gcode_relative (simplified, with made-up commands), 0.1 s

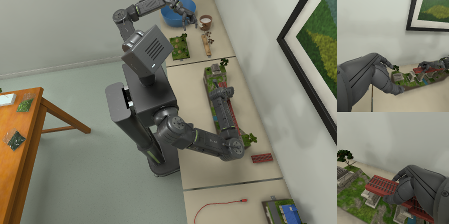R 493 24 192, 12 54 -83, 97 -22 0, 25, tips 13 12 105, 13 62 105, 5 38 53, -8 35 47, -18 35 43. L 401 373 433, -12 -70 -71, -98 17 0, 37, tips 12 -6 105, 12 -73 106, 6 -36 62, -9 -33 55, -18 -33 50. Base. Camera 44 -435 1115, 6 44 -90, 94 -33 -10

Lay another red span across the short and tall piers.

T1 G91 G1 X-0.2 Y-0.2 Z-2.9 A-0.5 B0.3 C-0.5 S9.4
T2 G91 G1 X0.0 Y0.0 Z0.0 A0.0 B0.0 C0.0 S36.9
